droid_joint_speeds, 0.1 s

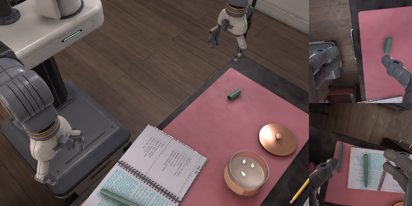R joints 2 105 117 0 -105 -112, 569 -191 182, 0 0 -100, -34 94 0, 74, tips 0 -46 145, 12 45 146, -12 45 147. L joints 23 100 184 0 -100 149, 600 401 141, 0 0 -100, 99 -14 0, 69, tips 0 43 145, 12 -42 147, -12 -42 147. Torso joints 526. Camera 916 -257 796, -41 43 -80, 72 69 0

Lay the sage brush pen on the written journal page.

done
